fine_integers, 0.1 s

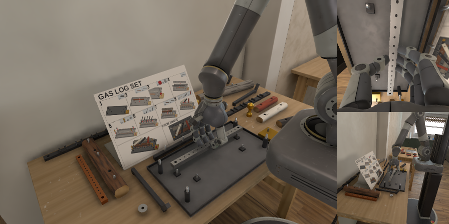R 388 94 72, 2 0 -100, 99 -15 2, 15, tips 0 -20 175, 30 19 177, 0 18 178, -30 18 178. Base. Camera -7 654 644, 62 -57 -54, -70 -71 -6
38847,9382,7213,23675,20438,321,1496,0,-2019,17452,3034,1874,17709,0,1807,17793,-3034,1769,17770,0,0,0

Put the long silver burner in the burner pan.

38806,9365,6880,23661,20432,369,14,0,1543,15549,3034,-169,16864,0,-585,16796,-3034,-413,16780,9,0,-1
